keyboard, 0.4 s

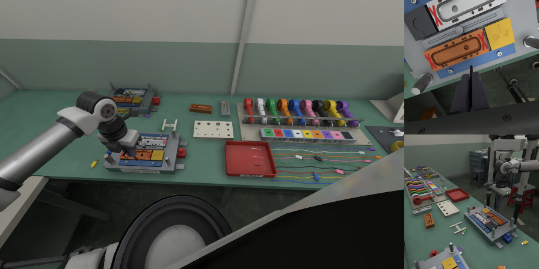R -258 467 277, -1 100 0, 98 1 -19, 4. Base. Head -22 52. Camera 591, 0 79 62, 100 0 0

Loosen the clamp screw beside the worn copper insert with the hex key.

> a26 w2 e49 x4
